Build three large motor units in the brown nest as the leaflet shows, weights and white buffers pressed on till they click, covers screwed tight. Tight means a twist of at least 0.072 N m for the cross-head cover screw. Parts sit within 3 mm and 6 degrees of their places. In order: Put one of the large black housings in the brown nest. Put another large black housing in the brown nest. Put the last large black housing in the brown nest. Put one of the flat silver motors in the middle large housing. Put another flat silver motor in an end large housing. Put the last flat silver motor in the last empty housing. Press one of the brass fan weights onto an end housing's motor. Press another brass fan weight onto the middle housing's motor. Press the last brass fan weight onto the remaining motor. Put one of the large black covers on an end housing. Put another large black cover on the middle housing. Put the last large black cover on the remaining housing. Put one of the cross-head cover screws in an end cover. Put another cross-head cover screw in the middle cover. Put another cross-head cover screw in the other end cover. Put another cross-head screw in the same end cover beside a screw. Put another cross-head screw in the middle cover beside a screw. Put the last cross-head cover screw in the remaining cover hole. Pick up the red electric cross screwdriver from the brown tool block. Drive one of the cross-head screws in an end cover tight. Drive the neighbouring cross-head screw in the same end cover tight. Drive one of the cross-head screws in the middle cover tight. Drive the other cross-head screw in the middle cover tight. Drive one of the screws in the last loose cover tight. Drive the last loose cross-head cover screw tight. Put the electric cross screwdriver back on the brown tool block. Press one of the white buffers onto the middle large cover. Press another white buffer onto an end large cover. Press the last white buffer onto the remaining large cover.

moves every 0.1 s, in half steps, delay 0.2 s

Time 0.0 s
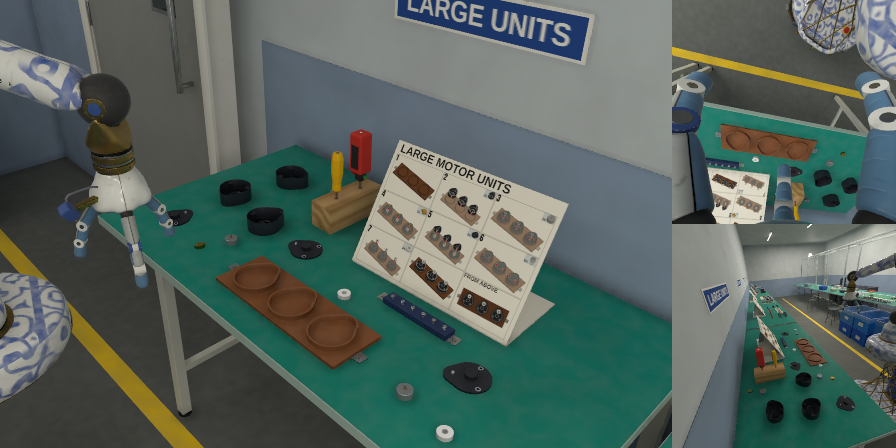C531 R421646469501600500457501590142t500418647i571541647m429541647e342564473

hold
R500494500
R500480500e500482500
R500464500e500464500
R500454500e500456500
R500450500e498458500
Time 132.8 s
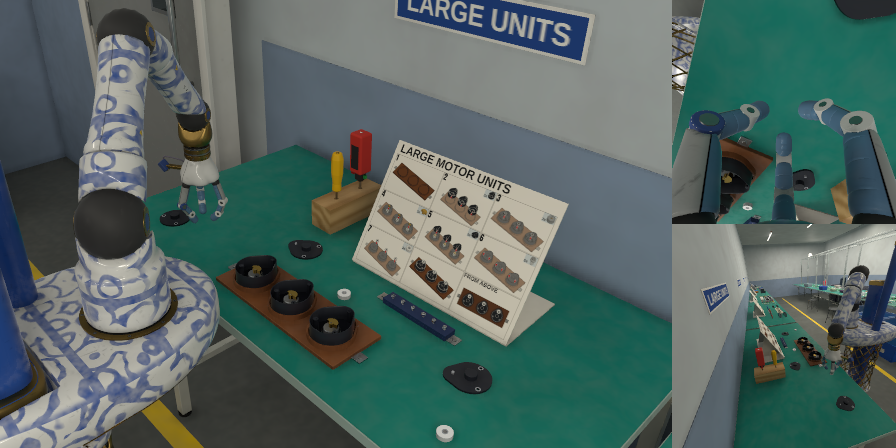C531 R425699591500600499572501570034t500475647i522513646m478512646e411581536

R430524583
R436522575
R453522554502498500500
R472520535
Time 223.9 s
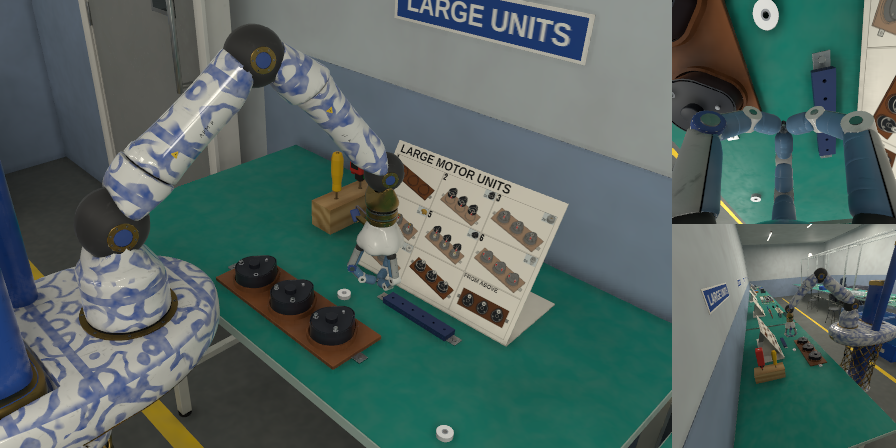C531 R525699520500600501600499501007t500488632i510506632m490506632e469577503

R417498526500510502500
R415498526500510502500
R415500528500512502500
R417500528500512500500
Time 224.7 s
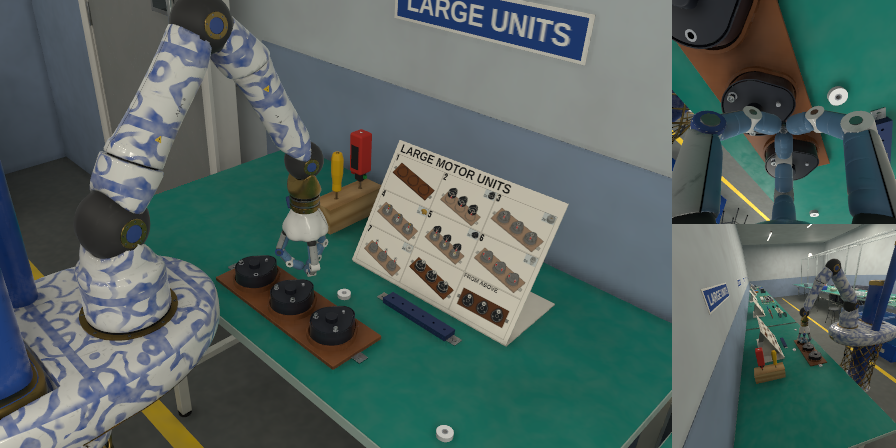C531 R486699533501600500598500483007t500488632i510506632m490506632e448567511

R423506524500512500500
R431512521500510500500
R453518514500508502500
R476520509500506502500
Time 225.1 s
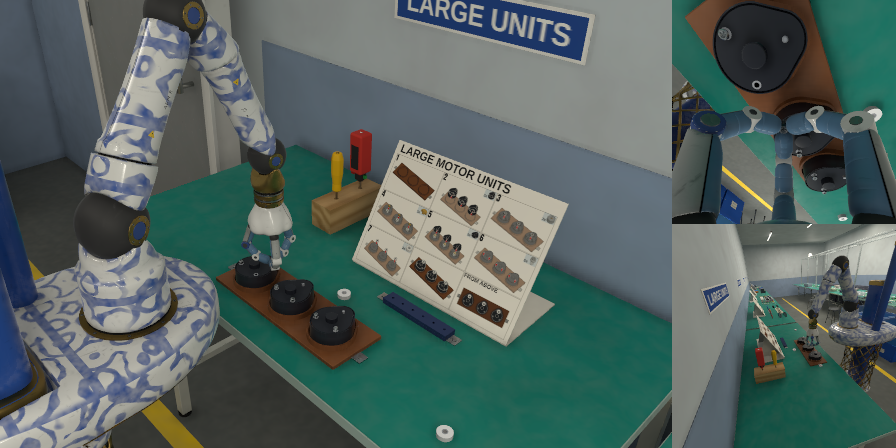C531 R470699538500600500597500476007t500488632i510506632m490506632e438565514

R492514504
hold
hold
hold
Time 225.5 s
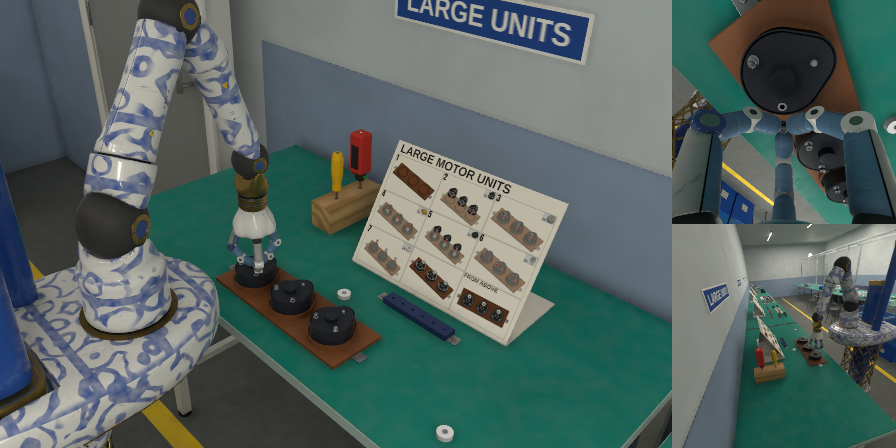C531 R461703541500600500595500470007t500488632i510506632m490506632e436566517

R498506504
R496514508
R496518508
R498514504
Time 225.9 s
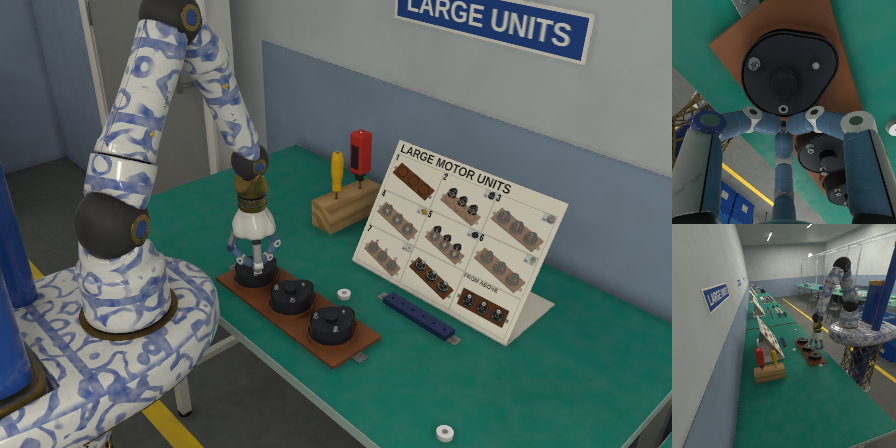C531 R461704541500600500595500470007t500488632i510506632m490506632e436567518

R500508502
hold
hold
hold
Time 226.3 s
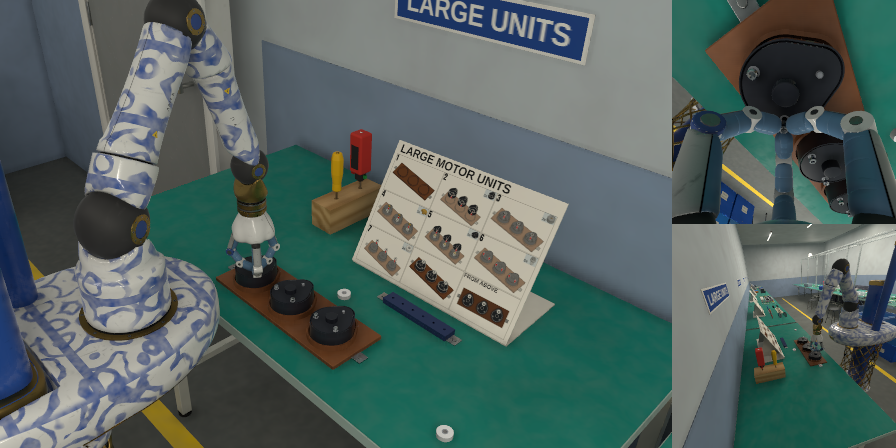C531 R460706542500600500595500470007t500488632i510506632m490506632e437569520

R500502498
R500504498
R500504500
R500506500
R500506500
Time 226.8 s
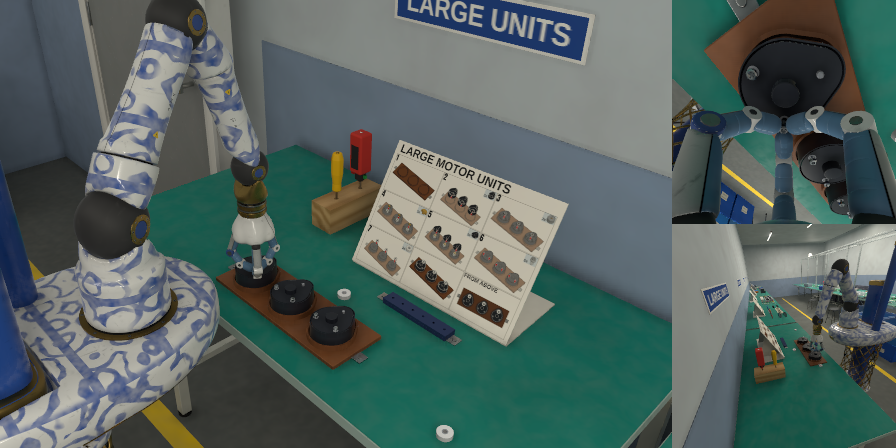C531 R461707542500600500595500470007t500488632i510506632m490506632e438569520

R500504500
R500502500
hold
hold
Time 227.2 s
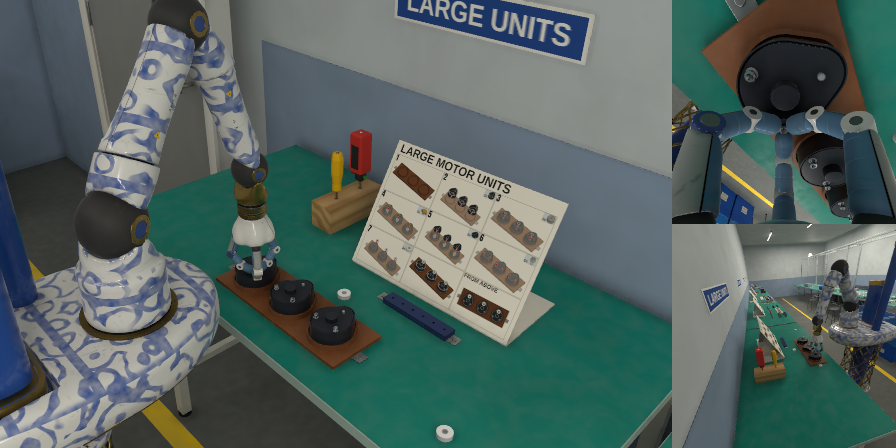C531 R461708542500600500595500470007t500488632i510506632m490506632e438570521

R500502500
R500504500
Rt500499500i501500500m499500500
Rt500497501i503502501m497502501
Rt500496501i504502501m496502501
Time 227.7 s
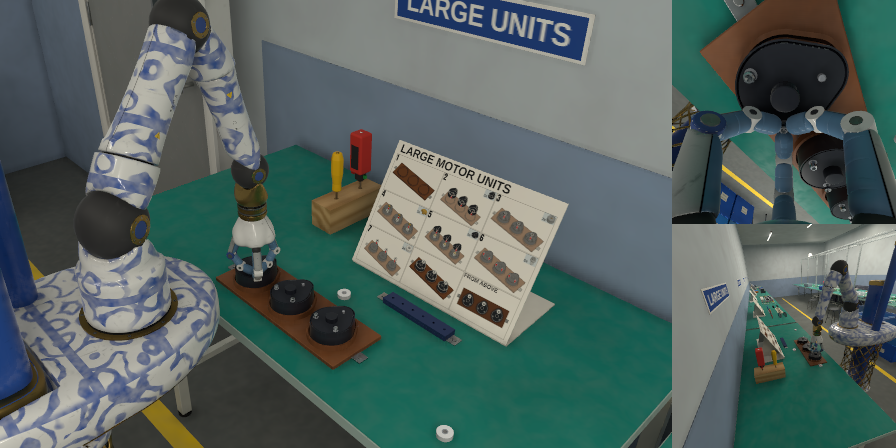C531 R461709542500600500595500470007t500488632i510506632m490506632e439570521

hold
Rt500498500i502501500
R500498500m499501500
R500486500
R500472498
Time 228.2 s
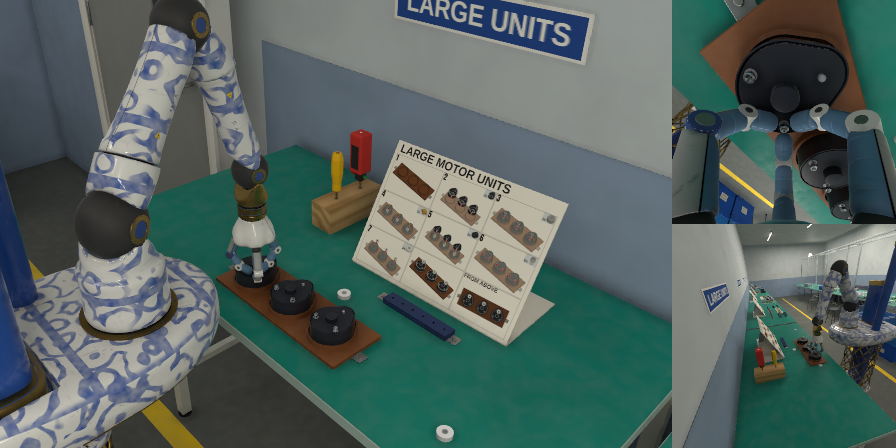C531 R461709542500600500595500470015t500484633i514508633m486508633e439570521

R500456498
R500444500
R500450500
R500466500
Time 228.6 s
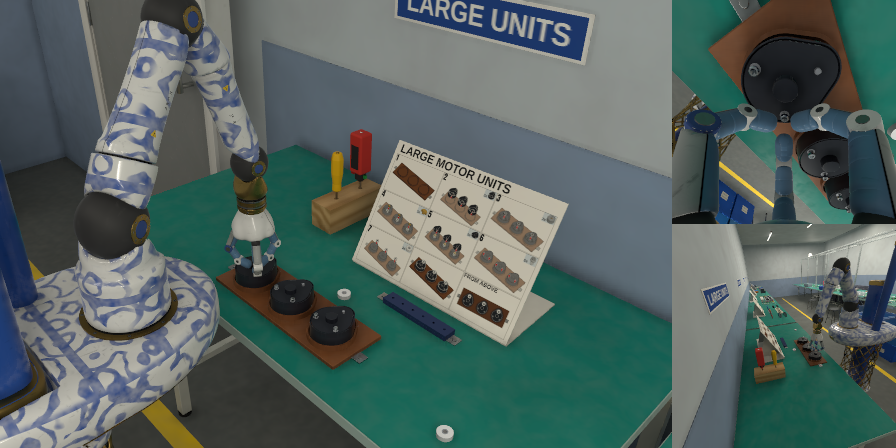C531 R461705542500600500595500470016t500484632i514508633m486508633e436567518

R502484502
hold
R500500500
hold
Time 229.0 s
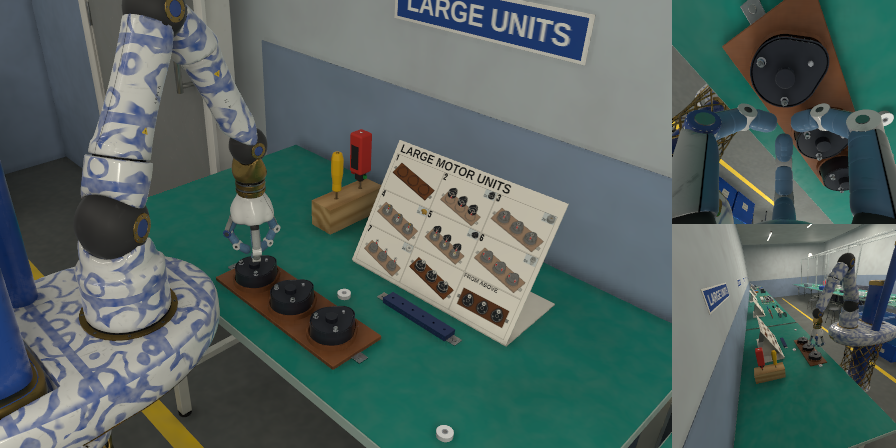C531 R461695542500600500595500470017t500484632i514508633m486508633e431562513

hold
Rt500492506i507504506m493504506
Rt500477514i524514515m476514515
Rt500452516i543525516m458524516
Rt500446508i544525508m457525508
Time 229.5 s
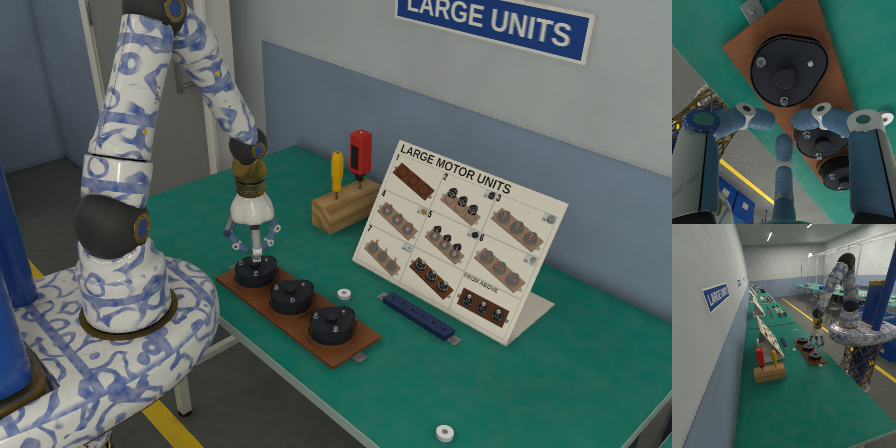C531 R461695542500600500595500470025t500479636i518510636m482511637e431562513

Rt500461500i534520499m466520499
Rt500480496i518511496
hold
hold
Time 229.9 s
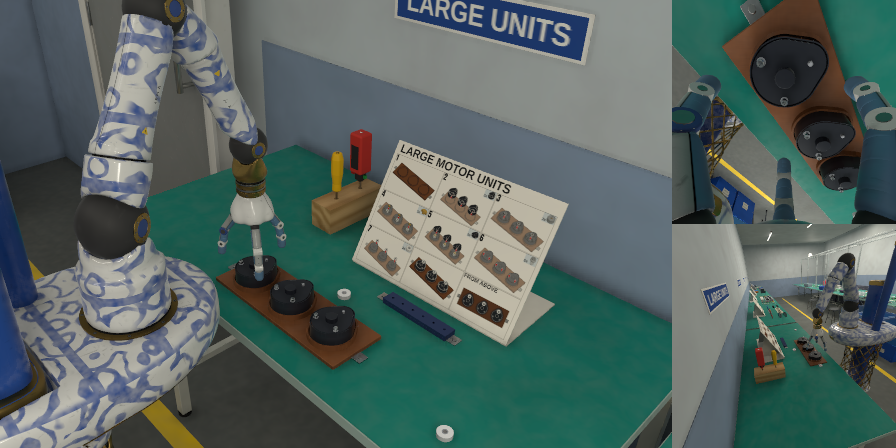C531 R461695542500600500595500470137t500422648i566538648m434538649e431562513

hold
hold
R512490507500502500500t500506500i498498500m502499499
R523480513500504500500t500512500i493496500m507496499
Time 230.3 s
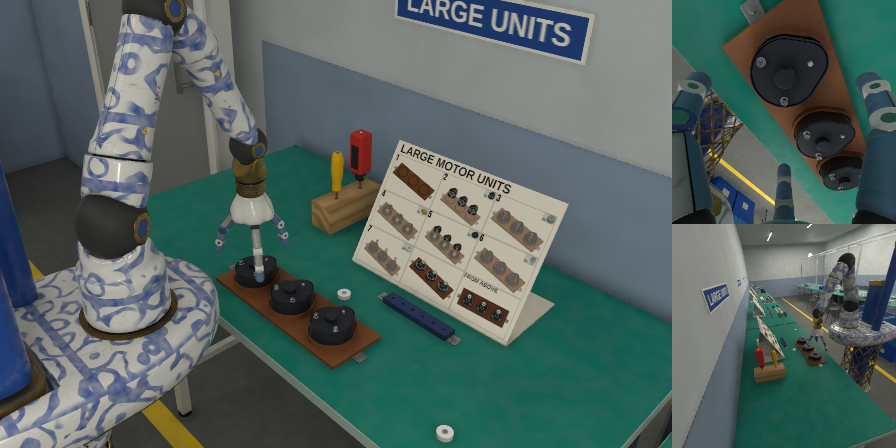C531 R461695542500600500595500470142t500418646i570541647m430541647e431562513

R529476517500504500500t500512500i490494500m509494500
R531476520500504500500t500510500i490494500m510494500
R531476520500506500500t500506500i490494500m510494500
R531476520500506500500t500505500i490494500m510494500
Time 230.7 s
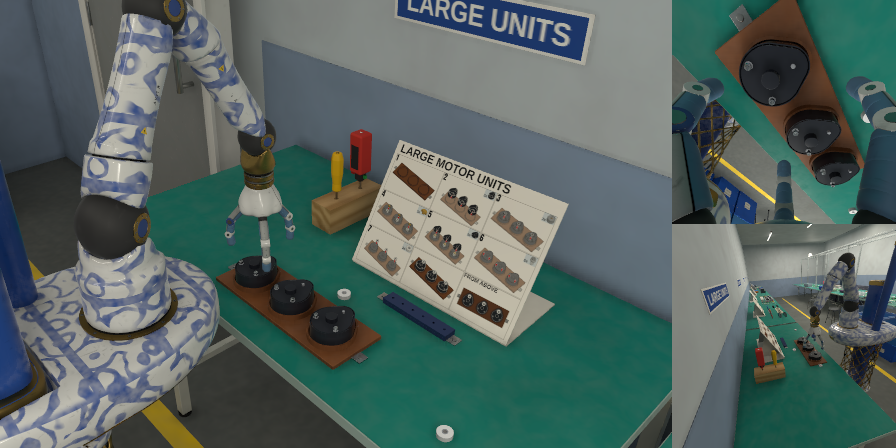C531 R466691545500600500595500468126t500430647i562536647m438536647e432562512

R533476520500504500500t500504500i490494500m510494500
R533476520500504500500t500505500i490494500m510494500
R533476520500506500500t500507500i490494500m510494500
R533476520t500508500i490494500m510494500
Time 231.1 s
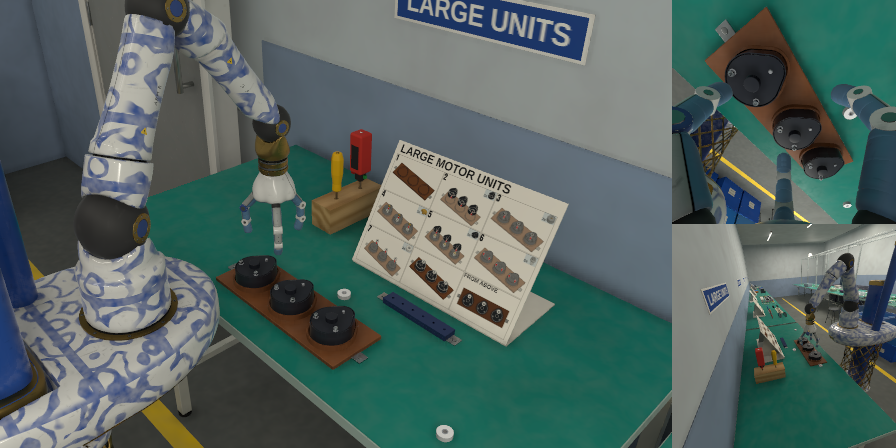C531 R473686549499600500593501464102t500437647i550529647m450529647e433562513

R531476520500504500500t500509500i490494500m510494500
R531476520500506500500t500509500i496498500m504498500
R533476520t500508500i495498500m505498500
R533474520500504500500t500509500m503498500
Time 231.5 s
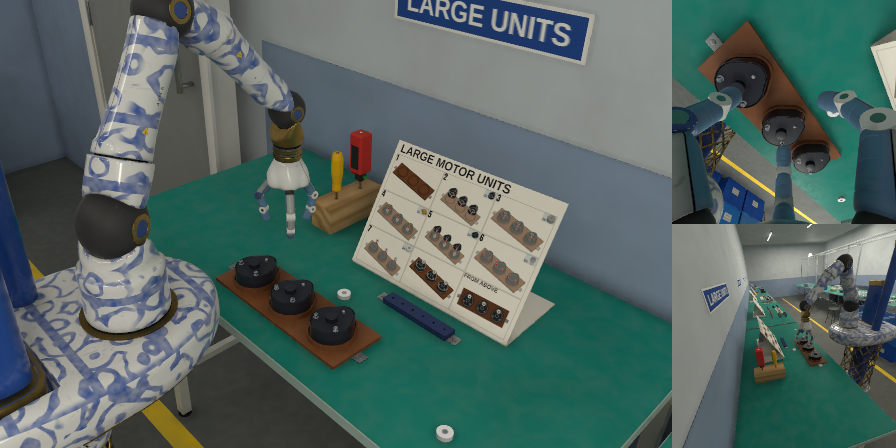C531 R479681553499600500592501461080t500446647i539522647m460523647e434563513

R531474520500506500500t500501500
R531476520t500500499i497498499m503498499
R531476520500504498500t500504500i500499500m501500500
R533476520500506498500t500503500i498499500m502499500
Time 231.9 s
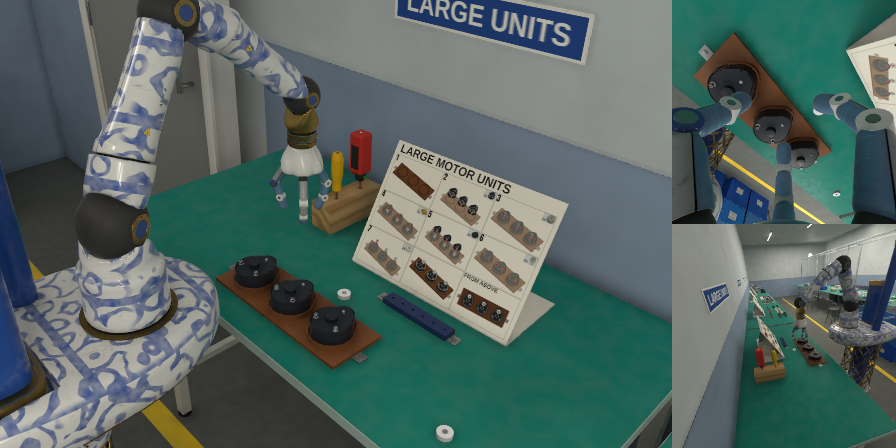C531 R487675558499600500590501457068t500454647i535521647m465520647e436565515

R533476520i499499500
R533476520502504500500t500503500i501500500m499500500
R531476520502506500500m499501500
R531476518500506500500i501501500
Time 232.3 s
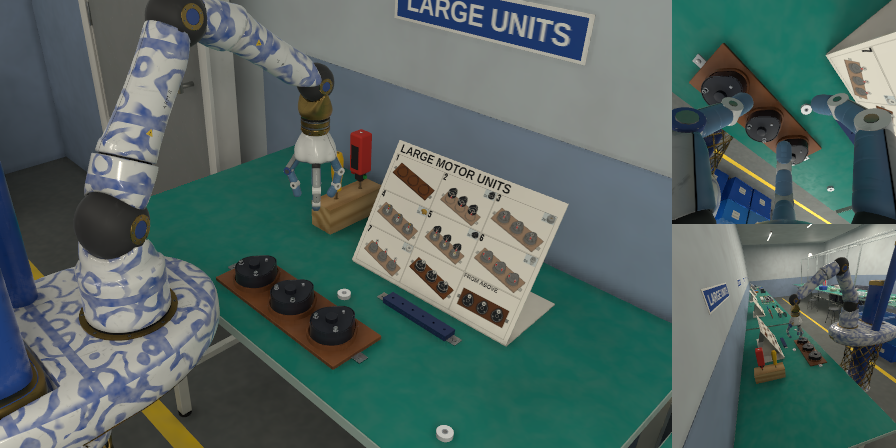C531 R493671561500600500589500455064t500457646i533519647m467519647e439567517

R531476520500504500500
R531476522500504500500
R531476520500504500500
R533476520500504500500
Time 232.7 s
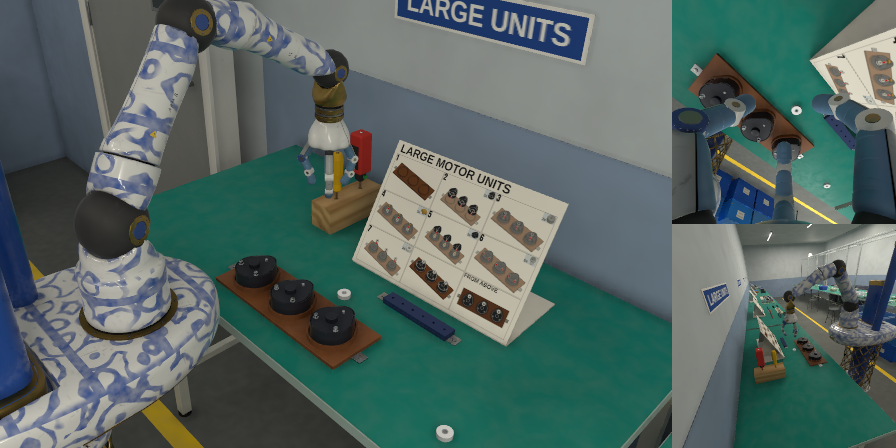C531 R501665566499600500587501451063t500460647i534520647m466520647e442570519

R533476520500504500500
R533476520500506498500
R531476520502506498500
R531476520502504500500
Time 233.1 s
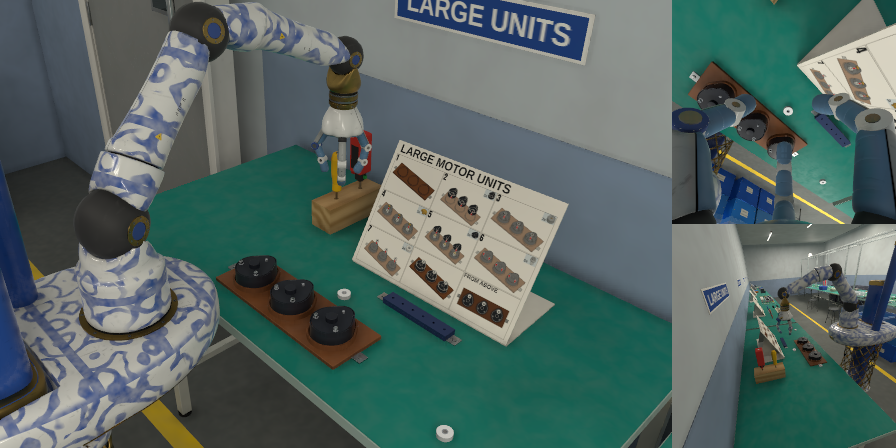C531 R508659570499600500585500448063t500460647i534520647m466520647e446574521

R531482518500504500500
R527490515500504500500
R515494511
hold
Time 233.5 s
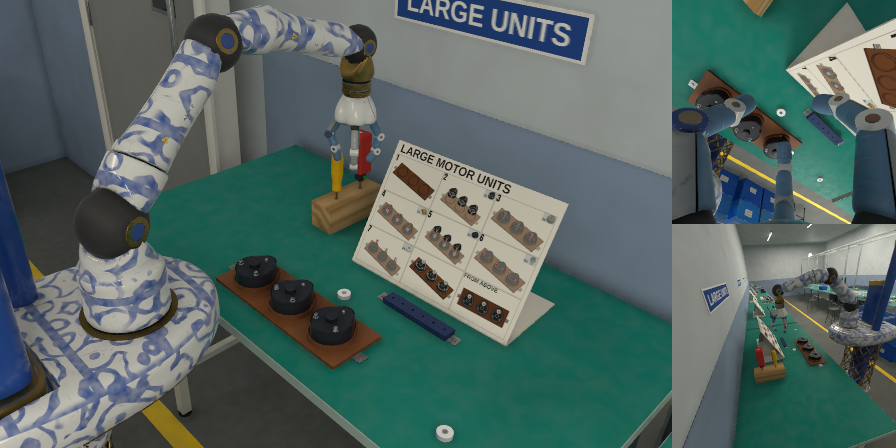C531 R514655574499600500583500445063t500460647i534520647m466520647e451579524

hold
hold
hold
B504503500
B511509500
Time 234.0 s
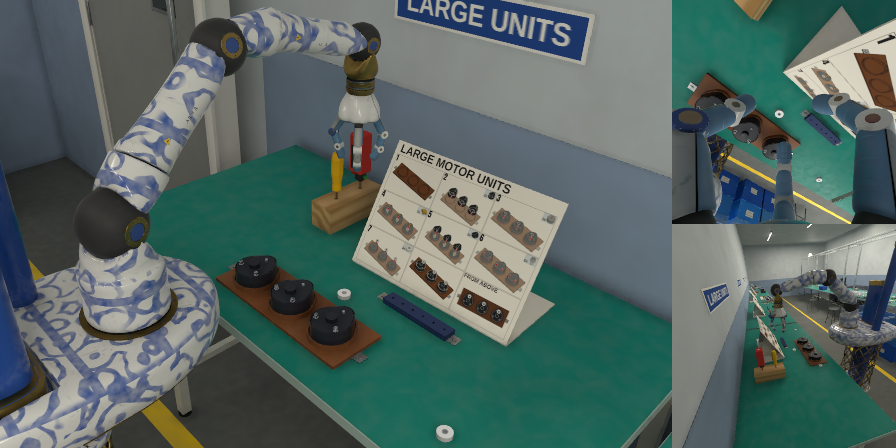C531 R516655575499600500583501445063t500460647i534520647m466520647e453581525

B518516500
B524522501
B530527501
B535531500
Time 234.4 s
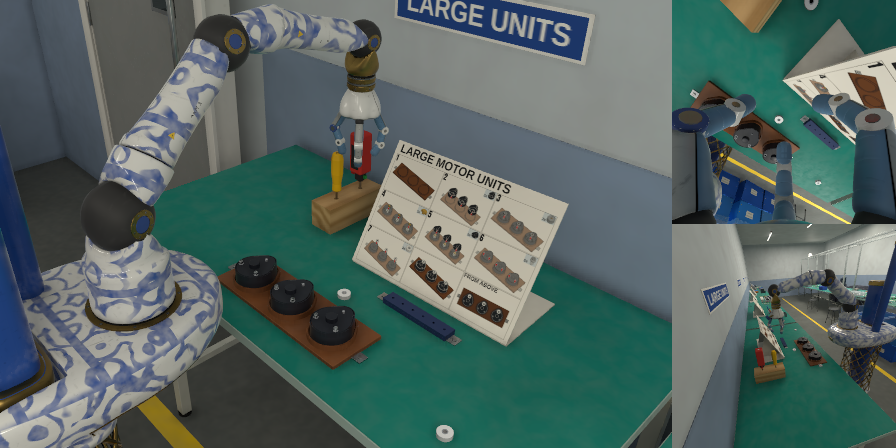C531 R516655582499600500583501445063t500460647i534520647m466520647e454581530

B538534500
B540536501
B539535501
B538534501
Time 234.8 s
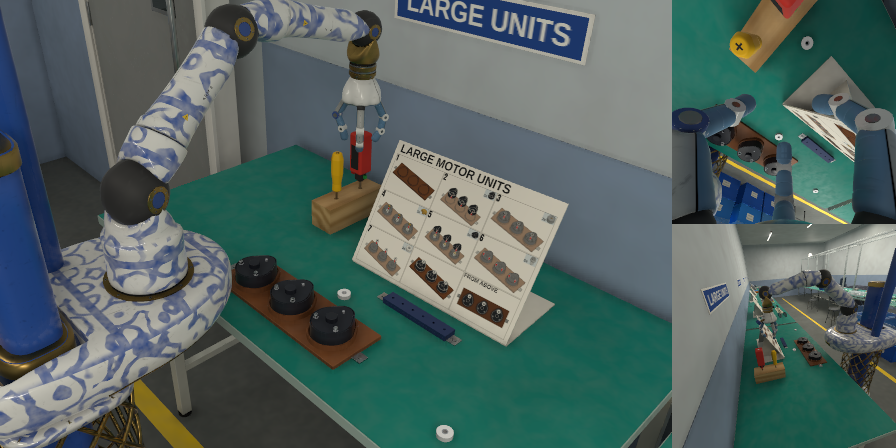C531 R518655603499600500583501445063t500460647i534520647m466520647e455581550

B535531501
B530527500
B524522500
B517516500
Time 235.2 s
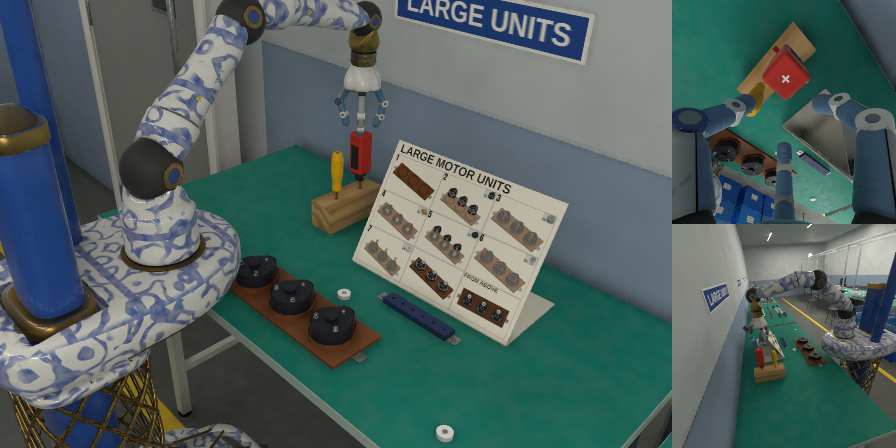C531 R520655625499600500583500445063t500460647i534520647m466520647e457581571

B510509501
hold
hold
hold
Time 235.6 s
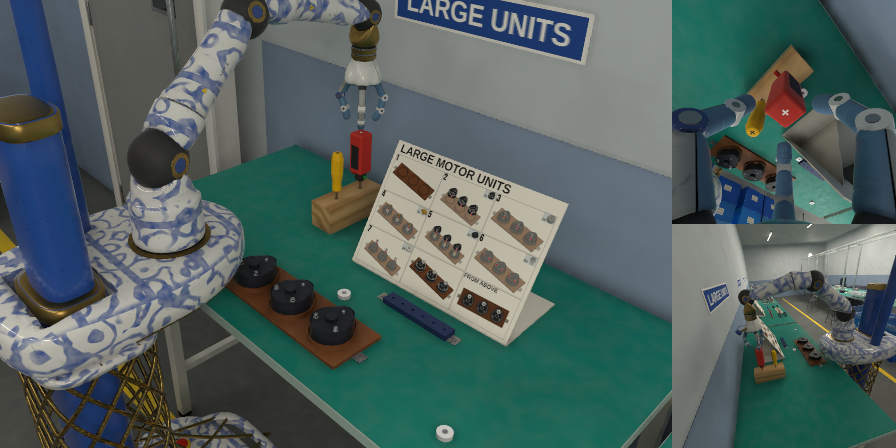C531 R520655633499600500584500445063t500460647i534520647m466520647e458581582

R500500500
hold
hold
hold
hold
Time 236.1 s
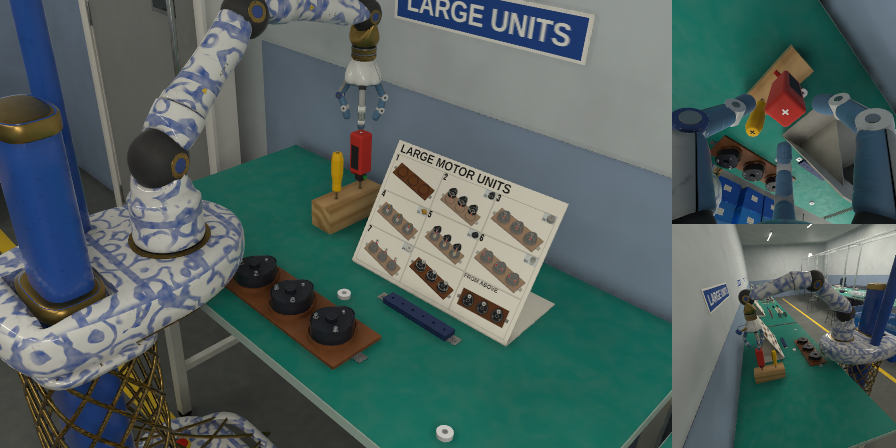C531 R520655633499600500584501445063t500460647i534520647m466520647e458581582

R500502498500484500500
R500506496500464500500
R500510496500446500500
R502512494502432500500
R502514492502426500500
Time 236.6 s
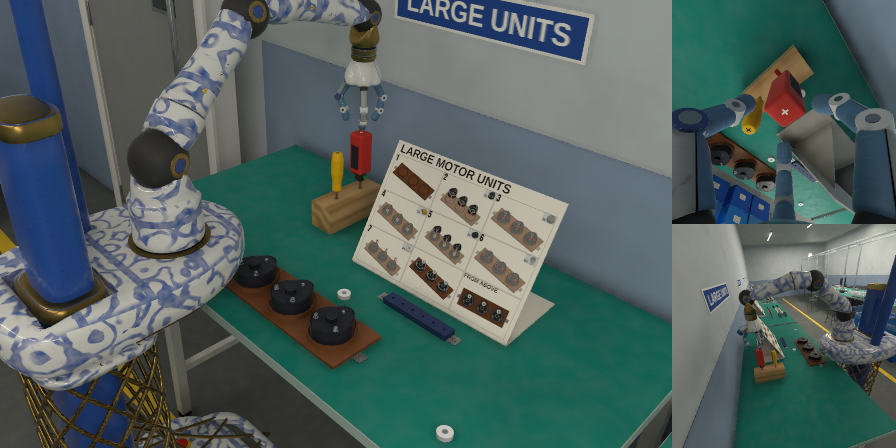C531 R520655633499600500590501456063t500460647i534520647m466520647e458581582

R500518492500430500500
R500534496500448500500
R500552498500470500500
R500562498500486500500
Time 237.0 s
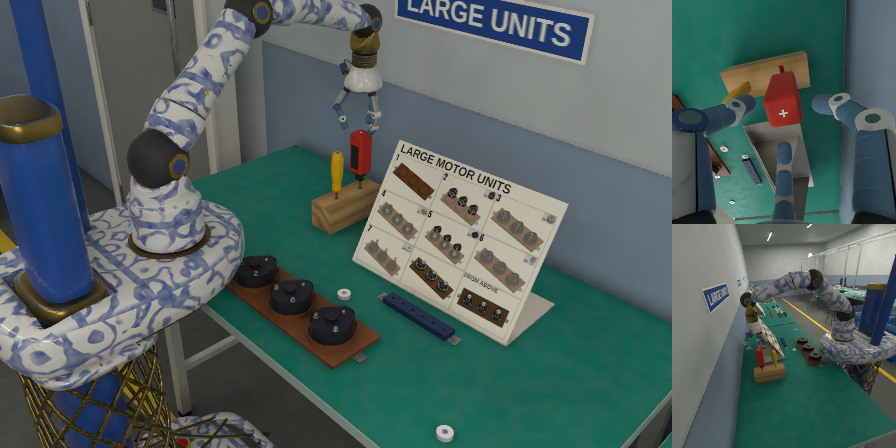C531 R520659631499600500600501507063t500460647i534520647m466520647e460580579

R500566500
R500568500
R498568500
R498556500
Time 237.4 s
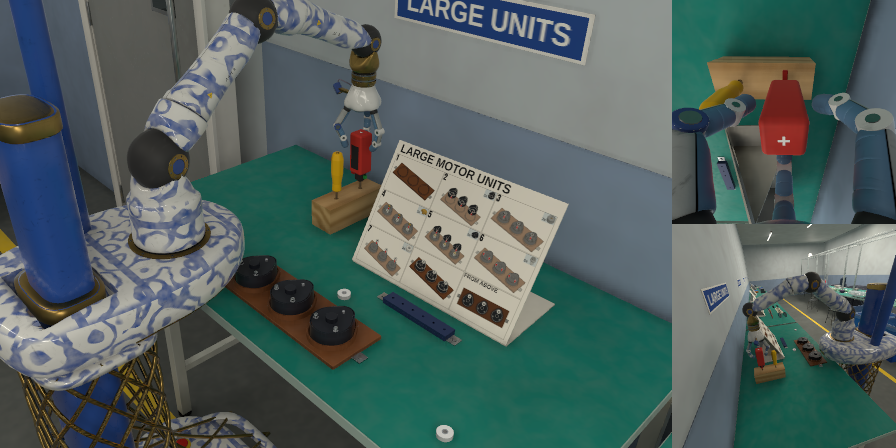C531 R520671631499600500598501521063t500460647i534520647m466520647e462583581

R498542500t500503500i498498500m502498500
R500522500t500505500i496497500m504497500
Rt500505500i496497500m504497500
Rt500505500i496498500m504498500
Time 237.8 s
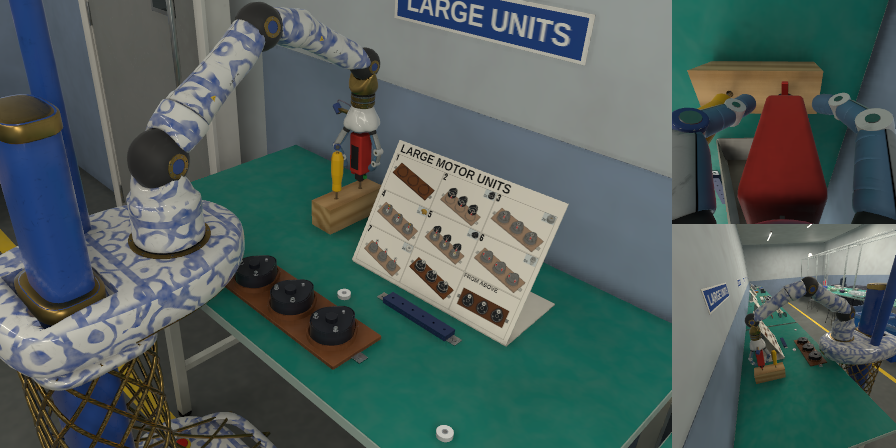C531 R520684631499600500598501521062t500461647i534520647m466520647e464588583

Rt500505500i496498500m504498500
Rt500505500i496498500m504498500
Rt500505500i496498500m504498500
Rt500499500i500499500m504498500
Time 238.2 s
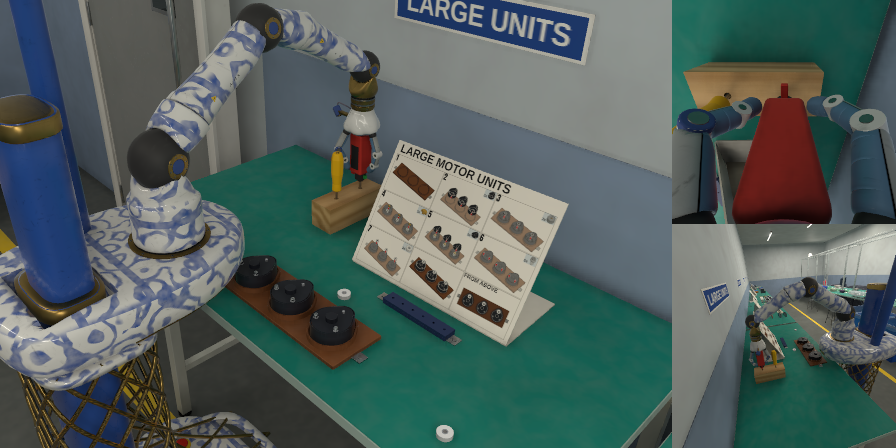C531 R520685631499600500598501521052t500467647i530517647m470517647e464588584

Rt500499500i501500500m504498500
Rt500507498i492495497m507496498
Rt500522492i475485488m522487488
Rt500532484i462478476m535480476
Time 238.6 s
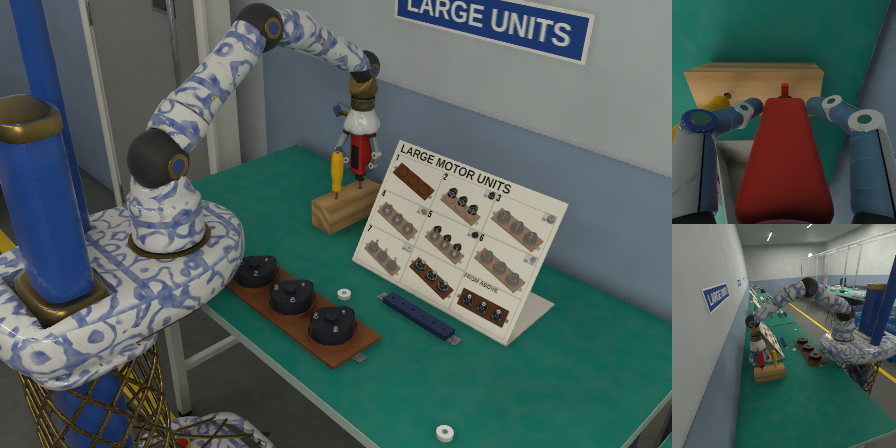C531 R520685631499600500598501521047t500468647i529517647m475515647e464588583

Rt500534482i460476472m538478472
hold
Rt500532483m536479474
Ri462475473
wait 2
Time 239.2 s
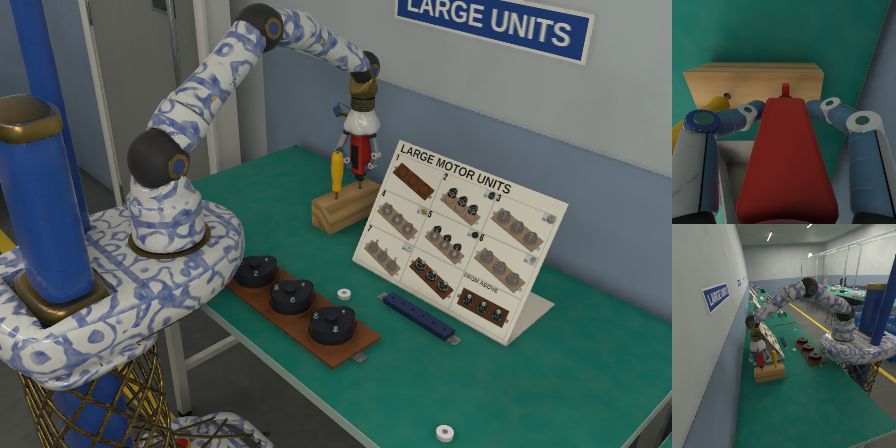C531 R520685631499600500598501521040t500472646i525517646m478513645e464588584

hold
R500496498
R500494498
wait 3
R498478500i462474473m536480474
R498456500
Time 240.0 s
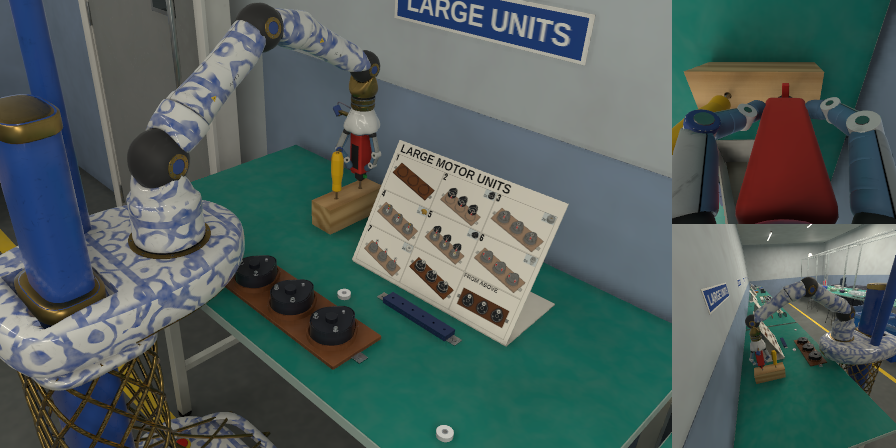C531 R520685631499600500598501521040t500472646i526516646m478513645e464588583

R500426500
R500402498500502500500
R500388490500516500500
R499388476500532500500
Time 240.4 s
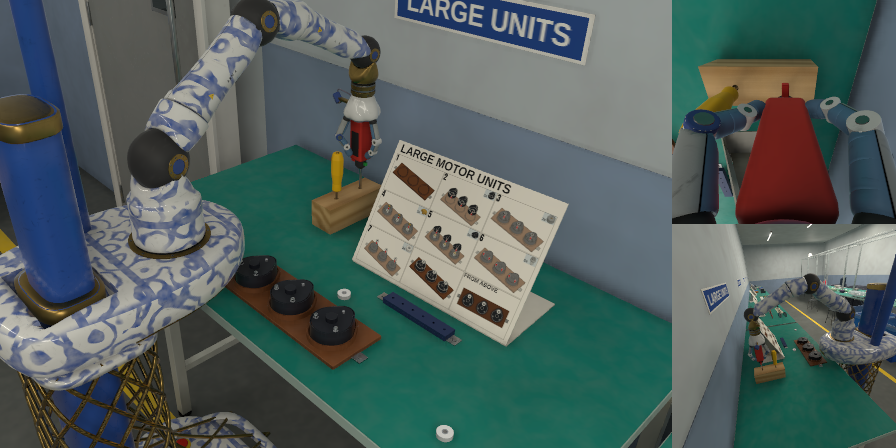C531 R520673631500600500598500521040t500472646i526516646m478513645e463584582

R497408444500544500500
R496436412498552500500
R495468390498550502500
R496492382498546502500
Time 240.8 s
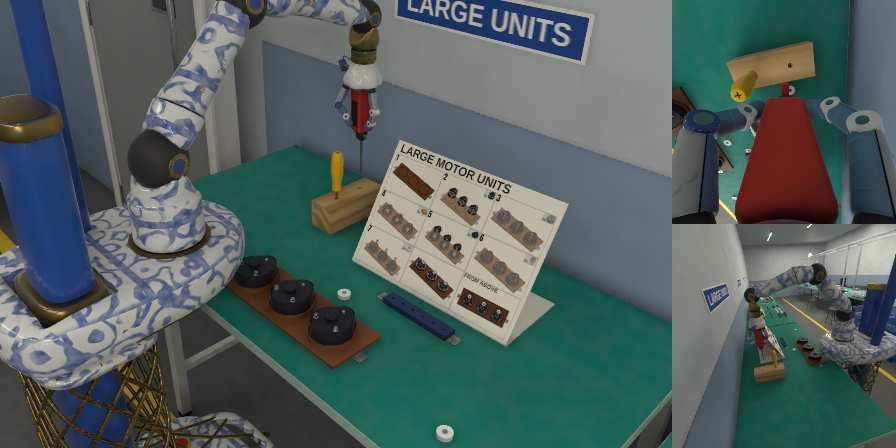C531 R520652623500600501600500496040t500472646i526516646m478513645e457574575

R496510380498544502500
R496518380498540500500
R500520380498538500500
R506520382500538502500
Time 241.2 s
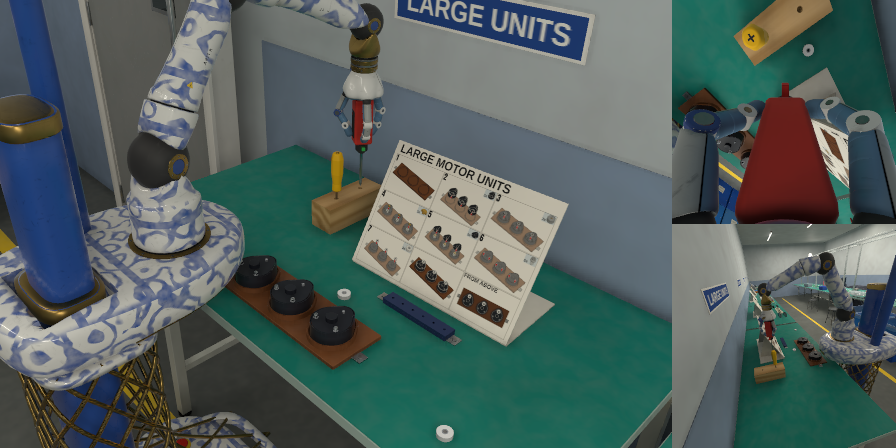C531 R519651601500600501594500466040t500472646i526516646m478513645e451563563

R512520382500540502500
R516520383498540500500i462474472m536481475
R520520383498538500500
R524520385498538500500
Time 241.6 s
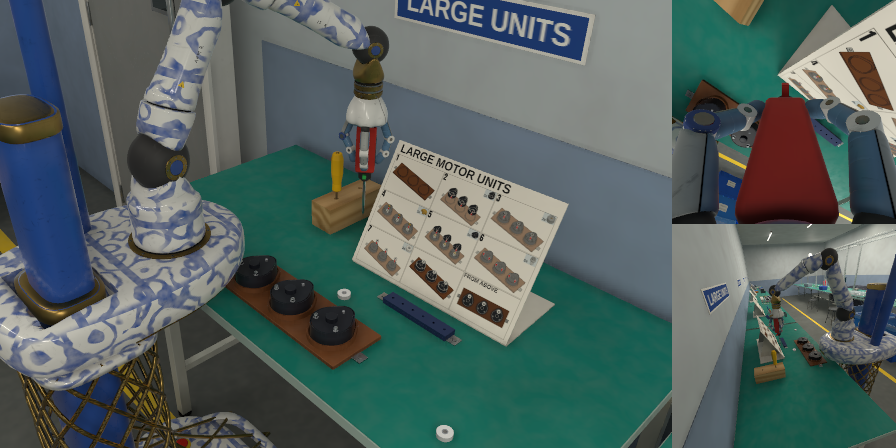C531 R520657572499600501578501437040t500472646i526516646m478513645e449558553

R530520385498538500500
R533518387498538500500
R537520390498538500500
R539520390498538500500e550524492
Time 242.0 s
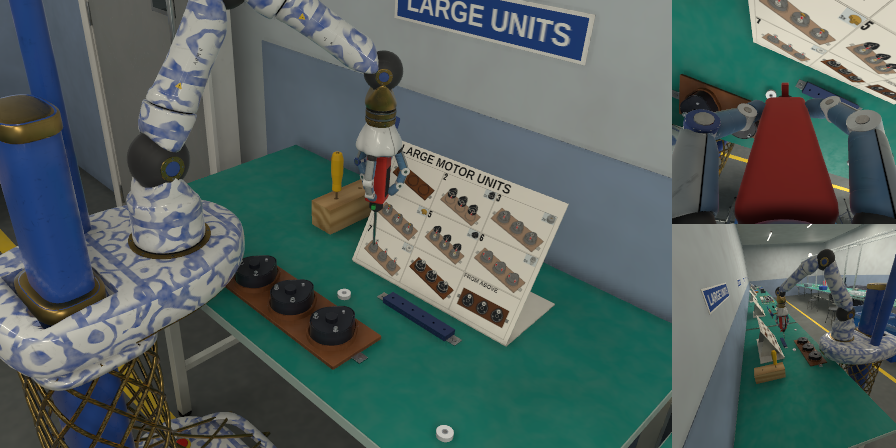C531 R524661550500600501559501420040t500472646i526516646m479514645e454559548

R535518396498534500500
R530518407498530500500
R523516433500524498500
R514514459500518498500
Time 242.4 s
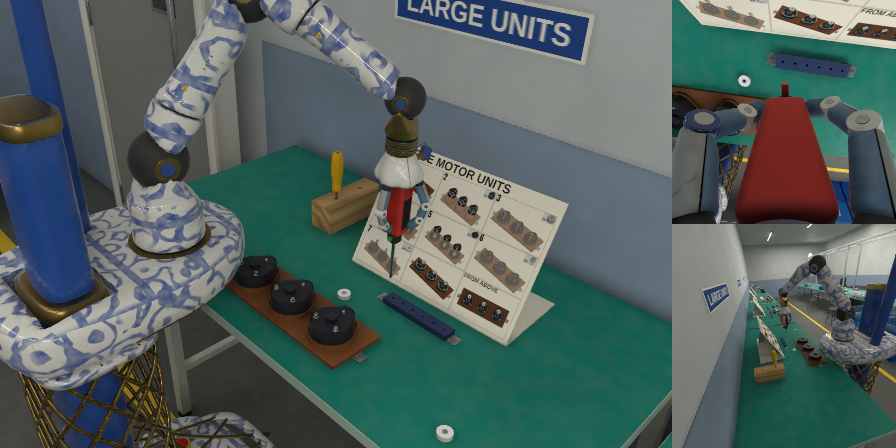C531 R532666526499600500535501406040t500472646i527516646m479514645e464563546

R505506480
Rt500532482i461475472m534480475
R500498500
hold
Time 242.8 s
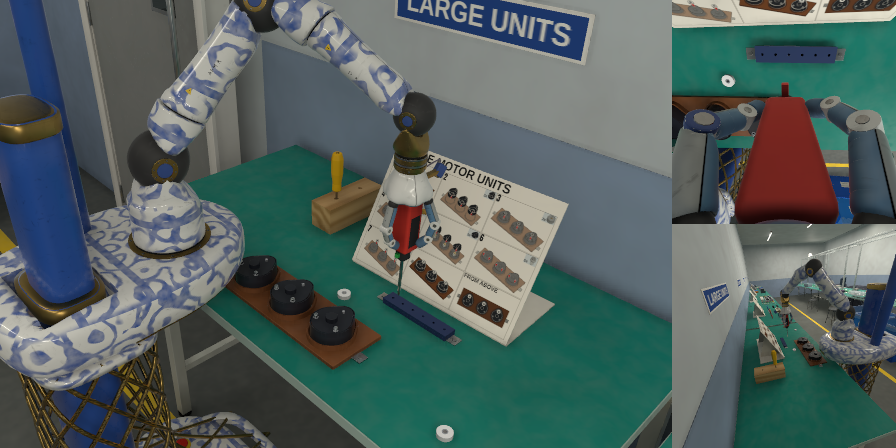C531 R535669516499600501522501402040t500472646i527516646m479514645e470567543

hold
hold
hold
R500500502
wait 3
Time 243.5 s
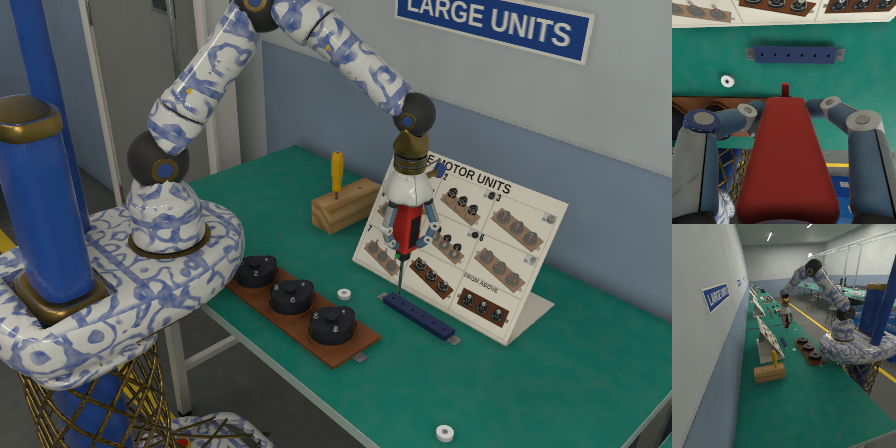C531 R536669516500600500522501403040t500472646i526516646m479513645e470567543

B497501500
B486503500
R496496498 B471505500
B458508500
B449510500
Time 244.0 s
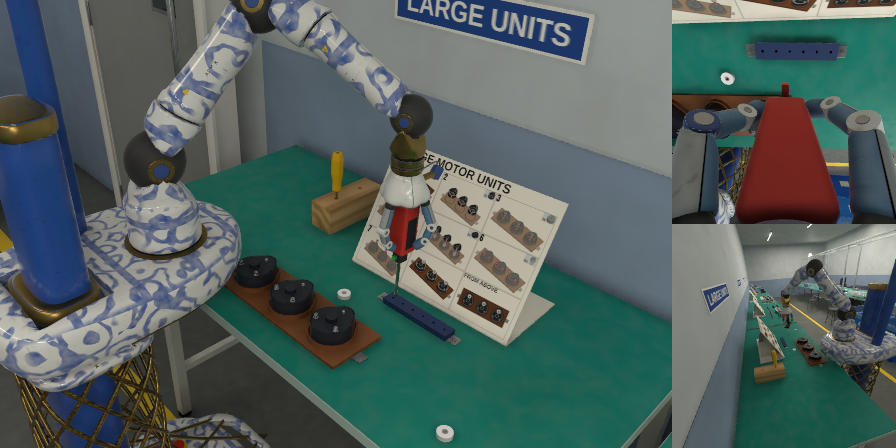C531 R532670514499600500522500403040t500472646i526516646m479513645e468567542

B446510500
B447510500
B453509500
B463507500
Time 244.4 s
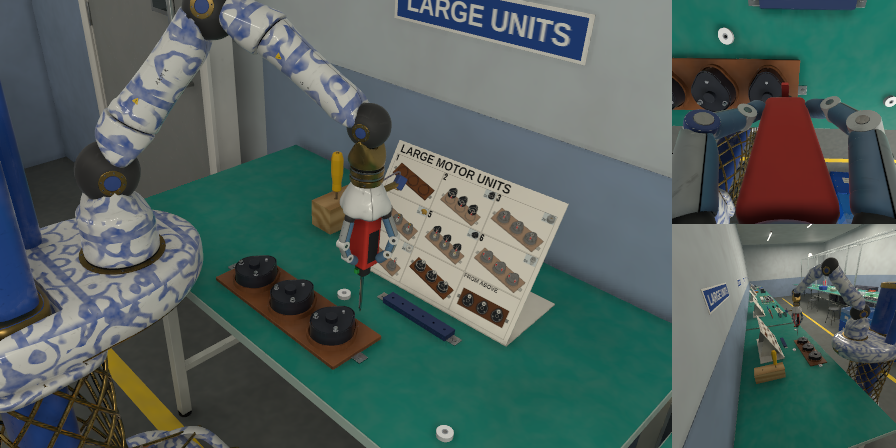C531 R513669502500600500522501403040t500472646i526516646m479513645e450567531

R502498502 B477504500
hold
hold
hold
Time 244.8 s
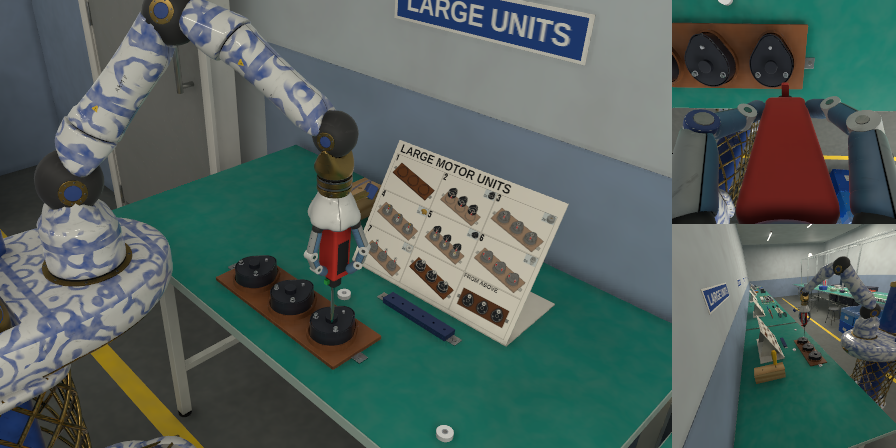C531 R502669494500600501522501403040t500472646i526516646m479513645e437567522

hold
R504506502m534479476
R512516509
R510512506
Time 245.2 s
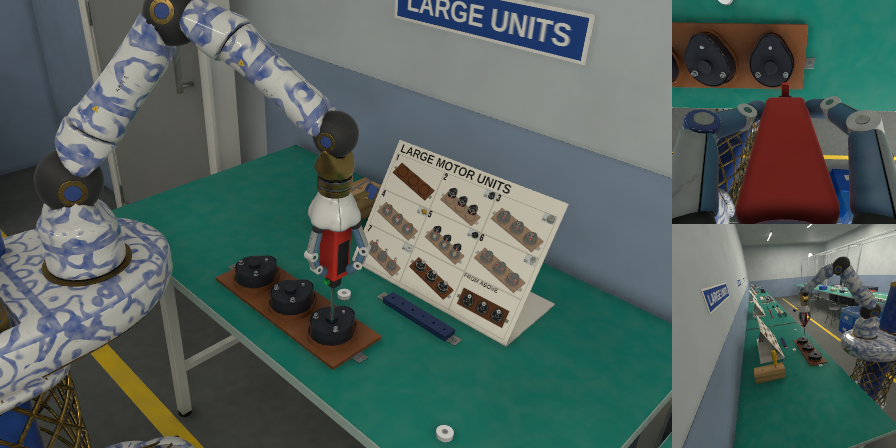C531 R502669494500600501522501403040t500472646i526516646m479513645e437567522

hold
hold
R500498500
R500502500
